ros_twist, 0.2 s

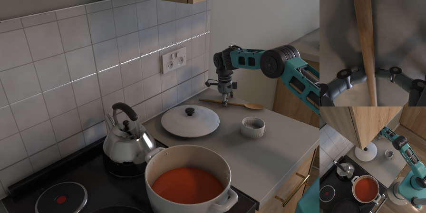R 639 -170 0, -6 -7 -100, 46 -89 3, 7, tips 0 -14 107, 19 79 114, 0 8 109, -19 76 116. Camera -37 840 693, 65 -57 -50, -68 -73 -5

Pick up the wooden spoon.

twist: {linear: {x: -0.062, y: 0.021, z: -0.002}, angular: {x: -0.11, y: 0.18, z: -0.03}}
gripper: {position: 0.000}
thumb: {thumb_x: 0.000, thumb_y: 0.000, thumb_z: 0.000}
index: {index_x: 0.000, index_y: 0.000, index_z: 0.000}
middle: {middle_x: 0.000, middle_y: 0.000, middle_z: 0.000}
ring: {ring_x: 0.000, ring_y: -0.010, ring_z: 0.007}
